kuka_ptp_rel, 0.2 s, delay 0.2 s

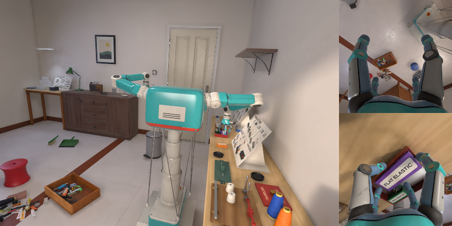R joints 46 90 -70 124 79 -64 -43, 327 -404 819, 0 2 -100, -1 100 2, 57, tips 0 -34 123, 61 0 123, 0 37 125, -57 0 123. L joints 64 94 -42 122 -72 98 -43, 349 382 1056, 0 0 -100, 0 -100 0, 126, tips 0 73 123, 73 0 123, 0 -73 123, -73 0 123. Torso joints 425. Base. Camera -1309 -267 1373, 94 23 -25, 25 -97 5

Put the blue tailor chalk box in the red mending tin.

R: GRIP(93.6)
R: SET_thumb({thumb_x 0.0, thumb_y 7.1, thumb_z 0.8})
R: SET_middle({middle_x 0.0, middle_y -1.7, middle_z -1.2})
R: SET_ring({ring_x -1.1, ring_y 0.0, ring_z 0.1})
